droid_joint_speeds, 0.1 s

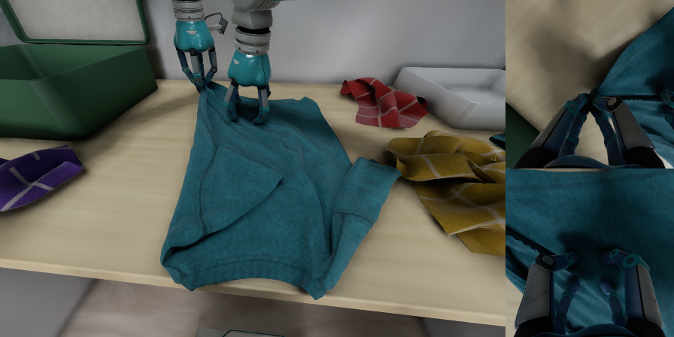R joints 83 2 -70 42 -104 76 10, 550 55 818, 10 10 -99, -71 -69 -14, 50, tips 0 -32 123, 32 0 123, 0 32 123, -32 0 123. L joints 79 24 -63 43 -107 85 -47, 633 180 856, 8 3 -100, 18 -98 -2, 0, tips 0 8 124, 7 0 127, 0 -6 124, -8 0 121. Torso joints 403. Base. Head 5 42. Camera 161 7 1001, 74 7 -67, 9 -100 0

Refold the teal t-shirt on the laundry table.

[0.05, 0.15, 0.02, 0.26, 0.03, 0.11, 0.12, 0.58, 0.000, 0.000, 0.000, 0.000, 0.000, 0.000, 0.000, 0.000, 0.000, 0.000, 0.000, 0.000, 0.05, -0.05, 0.00, -0.07, 0.01, 0.02, -0.02, 1.00, 0.000, 0.000, 0.000, 0.000, 0.000, 0.000, 0.000, 0.000, 0.000, 0.000, 0.000, 0.000, 0.000, 0.000, 0.000, 0.00, 0.00, 0.00]
